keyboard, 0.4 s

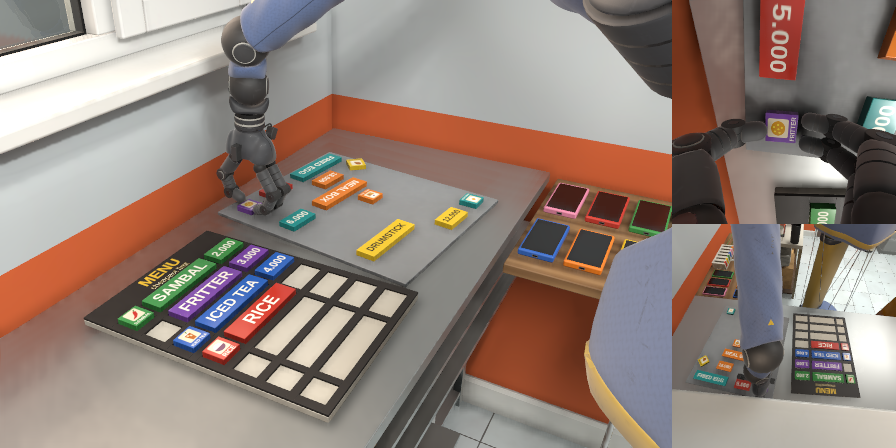R -179 642 1225, -5 100 2, 83 5 -56, 39, tips 0 -31 159, 15 30 160, -15 30 160. Base. Camera 661, 0 49 87, 100 0 0

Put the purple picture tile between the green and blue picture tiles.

> d8 s5 k1 l1 x1
